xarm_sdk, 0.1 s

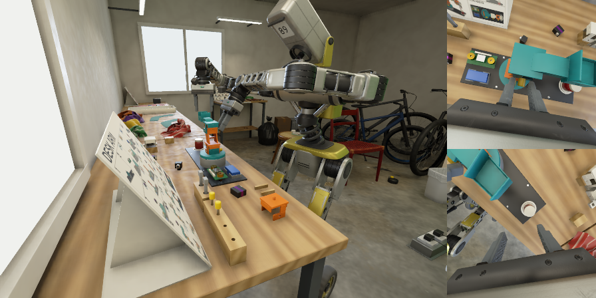R 331 -389 215, 1 0 -100, 67 -75 0, 64. L 377 -203 161, 50 -16 -85, -30 -95 0, 26. Base. Camera 916 471 352, -60 -73 -32, -77 64 -1
right.set_servo_cartesian([330.6, -389.4, 214.6, 179.8, -0.3, 41.8])
right.set_gripper_position(491)
left.set_servo_cartesian([376.9, -202.9, 160.6, -180.0, -31.9, -17.8])
left.set_gripper_position(204)
base.move(0.0, 0.0, 0.0)

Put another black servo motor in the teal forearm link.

right.set_servo_cartesian([330.5, -389.4, 214.8, 179.8, -0.3, 41.8])
left.set_servo_cartesian([366.8, -199.0, 187.6, -180.0, -31.9, -17.8])
base.move(0.2, 0.0, 0.0)
